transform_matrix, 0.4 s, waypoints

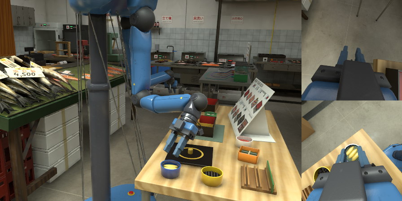R 139 -551 916, -56 -35 -75, -53 85 0, 38. L 472 534 900, 36 62 -69, 87 -50 0, 27. Base. Camera -138 -1411 1345, 21 94 -25, 98 -21 2
right matrix: -0.634 -0.529 -0.565 0.139 -0.398 0.849 -0.348 -0.551 0.663 0.004 -0.748 0.916; gripper: 0.038
left matrix: 0.344 0.868 0.359 0.472 0.603 -0.497 0.623 0.534 0.719 0.002 -0.695 0.900; gripper: 0.027
base: 0.000 0.000 0.000

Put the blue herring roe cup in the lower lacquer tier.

right matrix: -0.640 -0.507 -0.577 0.133 -0.378 0.862 -0.337 -0.557 0.669 0.002 -0.743 0.906
left matrix: 0.344 0.868 0.359 0.472 0.604 -0.497 0.624 0.535 0.720 0.002 -0.694 0.900
